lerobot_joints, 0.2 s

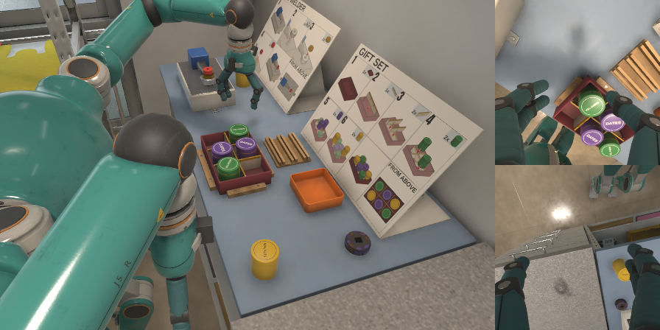R joints 119 108 -56 135 129 -104 -28, 292 -294 1071, 0 0 -100, 0 100 0, 126, tips 0 -75 146, 12 74 147, -12 74 147. L joints 101 93 -61 112 -74 97 4, 445 331 985, -1 0 -100, 75 -66 -1, 76, tips 0 47 145, 12 -46 146, -12 -46 147. Torso joints 406. Base. Camera 338 -568 1517, 11 75 -65, 99 -14 0
{"right_j1.pos": 119.2, "right_j2.pos": 107.8, "right_j3.pos": -56.0, "right_j4.pos": 135.0, "right_j5.pos": 129.3, "right_j6.pos": -103.5, "right_j7.pos": -28.1, "right_grip.pos": 100, "right_thumb_x.pos": 0.0, "right_thumb_y.pos": -74.9, "right_thumb_z.pos": 145.6, "right_index_x.pos": 11.5, "right_index_y.pos": 73.7, "right_index_z.pos": 146.7, "right_middle_x.pos": -11.5, "right_middle_y.pos": 73.6, "right_middle_z.pos": 146.7, "left_j1.pos": 101.2, "left_j2.pos": 93.3, "left_j3.pos": -61.4, "left_j4.pos": 112.1, "left_j5.pos": -74.1, "left_j6.pos": 96.7, "left_j7.pos": 3.6, "left_grip.pos": 60, "left_thumb_x.pos": 0.0, "left_thumb_y.pos": 46.9, "left_thumb_z.pos": 145.3, "left_index_x.pos": 11.5, "left_index_y.pos": -45.7, "left_index_z.pos": 146.4, "left_middle_x.pos": -11.5, "left_middle_y.pos": -46.1, "left_middle_z.pos": 146.5, "t1.pos": 405.5, "forward.pos": 0.0, "left.pos": 0.0, "turn_left.pos": 0.0}

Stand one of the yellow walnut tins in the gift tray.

{"right_j1.pos": 119.3, "right_j2.pos": 107.7, "right_j3.pos": -56.0, "right_j4.pos": 135.0, "right_j5.pos": 129.3, "right_j6.pos": -103.6, "right_j7.pos": -28.0, "right_grip.pos": 100, "right_thumb_x.pos": 0.0, "right_thumb_y.pos": -74.9, "right_thumb_z.pos": 145.6, "right_index_x.pos": 11.5, "right_index_y.pos": 73.6, "right_index_z.pos": 146.8, "right_middle_x.pos": -11.5, "right_middle_y.pos": 73.6, "right_middle_z.pos": 146.8, "left_j1.pos": 98.5, "left_j2.pos": 95.9, "left_j3.pos": -61.2, "left_j4.pos": 104.6, "left_j5.pos": -75.5, "left_j6.pos": 96.6, "left_j7.pos": -9.4, "left_grip.pos": 61, "left_thumb_x.pos": 0.0, "left_thumb_y.pos": 47.2, "left_thumb_z.pos": 145.3, "left_index_x.pos": 11.5, "left_index_y.pos": -46.1, "left_index_z.pos": 146.4, "left_middle_x.pos": -11.5, "left_middle_y.pos": -46.4, "left_middle_z.pos": 146.5, "t1.pos": 405.6, "forward.pos": 0.0, "left.pos": -0.2, "turn_left.pos": 0.0}
